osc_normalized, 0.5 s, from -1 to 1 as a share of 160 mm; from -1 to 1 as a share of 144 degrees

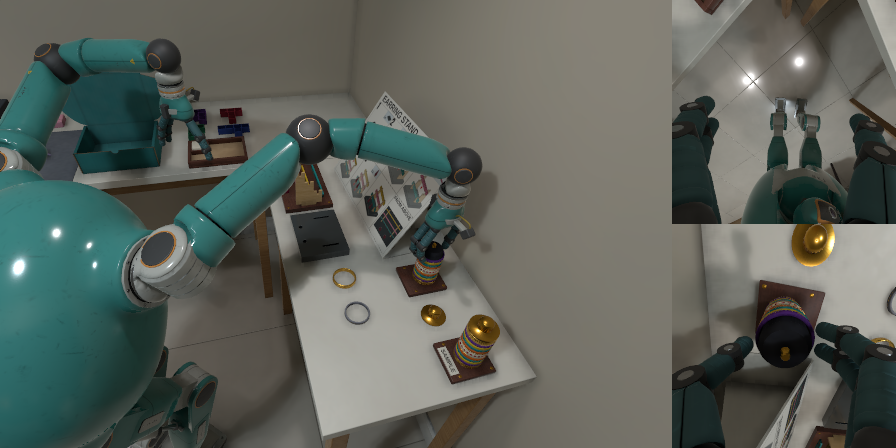R 485 -605 114, -1 1 -100, -82 57 1, 60, tips 0 -39 145, 12 38 146, -12 38 146. L 439 80 190, 0 0 -100, 0 -100 0, 126, tips 0 75 145, 12 -74 147, -12 -74 147. Base. Camera -178 -639 758, 67 29 -69, 45 -89 6

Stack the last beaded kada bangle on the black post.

[-0.067, 0.118, 0.235, -0.001, 0.001, 0.013, 0.03, 0.000, 0.000, 0.000, 0.000, 0.000, 0.000, 0.000, 0.000, 0.000, 0.000, 0.000, 0.000, 0.000, 0.000, 0.000, -1.00, 0.000, 0.000, 0.000, 0.000, 0.000, 0.000, 0.000, 0.000, 0.000, 0.000, 0.000, 0.000]
